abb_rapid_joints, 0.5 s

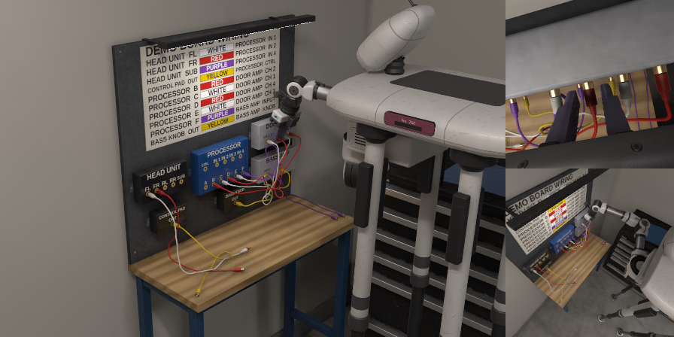R joints 75 99 -82 95 92 -75 22, 795 -233 300, 39 1 -92, 0 -100 -1, 26. Torso joints 671. Camera -781 1483 1117, 65 -66 -38, -71 -71 0
MoveAbsJ [75.3,99.5,-81.9,95.4,92.3,-75.4,21.9], vmax, fine, tool0;
g_MoveTo 26.3;
Set_torso [670.9];

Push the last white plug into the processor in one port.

MoveAbsJ [76.5,100.5,-79.7,96.6,93.9,-77.1,22.1], vmax, fine, tool0;
